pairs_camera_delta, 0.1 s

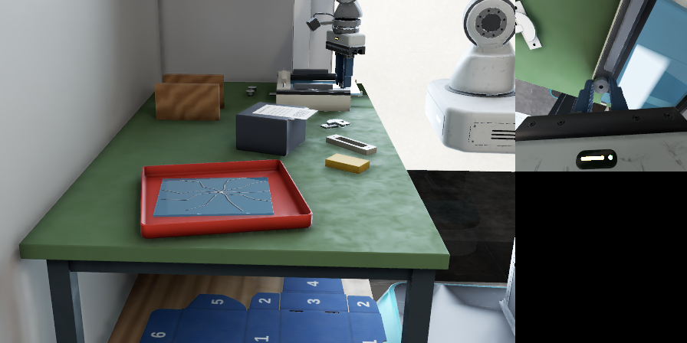R 213 -224 1568, 0 94 34, -40 -31 86, 23. Base. Camera 402, 0 -94 -34

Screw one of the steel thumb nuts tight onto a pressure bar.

position x=+0 y=+0 z=+0 rotation rx=+0.0 ry=+22.0 rz=+7.5 grip=+15
